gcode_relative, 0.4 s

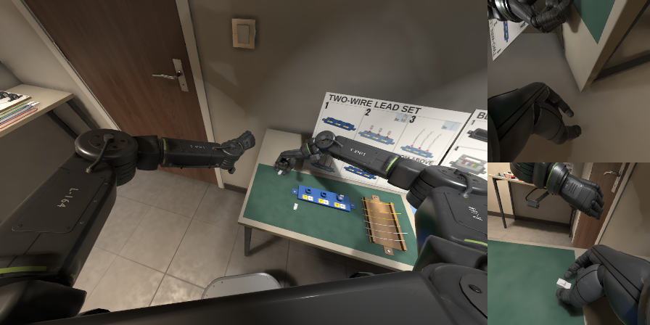R 509 -205 13, -33 35 -87, 69 72 3, 10, tips 12 24 105, 13 55 105, 5 37 62, -8 34 56, -18 33 50. L 648 -65 72, 87 15 -47, -19 98 -4, 8, tips 13 -24 104, 13 -53 105, 5 -37 62, -8 -34 55, -18 -33 50. Base. Camera 130 -10 554, 63 -7 -77, -11 -99 0

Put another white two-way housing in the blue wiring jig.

T1 G91 G1 X-0.1 Y0.0 Z0.6 A0.0 B0.0 C0.5 S6.8
T1 M100 (thumb) 0.2 3.1 -0.1
T1 M100 (index) 0.1 -3.3 -0.1
T2 G91 G1 X0.0 Y0.0 Z0.0 A0.0 B0.0 C0.0 S8.4
